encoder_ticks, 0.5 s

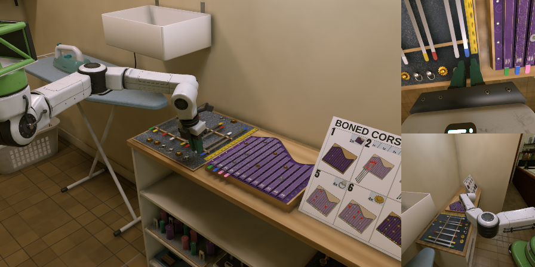R joints -8 89 94 88 -77 -79 118, 784 -333 61, 23 -8 -97, -34 -94 0, 15. Torso joints 326. Base. Camera -269 -798 752, 81 34 -48, 38 -93 -3
1963,3063,3123,3045,1173,1151,3390,15,326,0,0,2048

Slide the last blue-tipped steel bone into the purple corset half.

1976,3031,3137,2998,1196,1176,3423,15,326,0,0,2048
